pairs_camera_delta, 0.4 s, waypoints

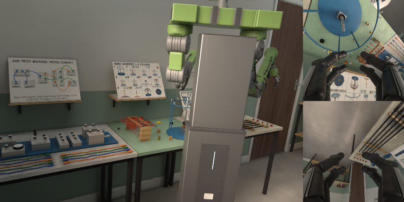R 846 -109 1679, 25 81 54, -85 -9 53, 39, tips 18 -28 147, 18 27 146, -18 27 146, -18 -27 146. L 214 -101 1785, -39 91 15, -40 -2 -92, 30, tips 18 23 147, 18 -23 147, -18 -23 146, -18 23 147. Base. Camera 639, 7 -97 -22

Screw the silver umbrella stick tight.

R: position x=-1 y=+0 z=+0 rotation rx=-0.4 ry=-0.7 rz=-0.3 thumb thumb_x=+0 thumb_y=+0 thumb_z=+0 index index_x=+0 index_y=+1 index_z=+1 middle middle_x=+0 middle_y=+1 middle_z=+1 ring ring_x=+0 ring_y=-1 ring_z=+1 | L: position x=+37 y=+49 z=+1 rotation rx=+7.4 ry=-19.3 rz=-18.2 grip=-1 thumb thumb_x=+0 thumb_y=-1 thumb_z=-1 index index_x=+0 index_y=+0 index_z=+0 middle middle_x=+0 middle_y=-1 middle_z=+0 ring ring_x=+0 ring_y=-1 ring_z=-1 | base forward=+0 left=+0 turn_left=+0.0
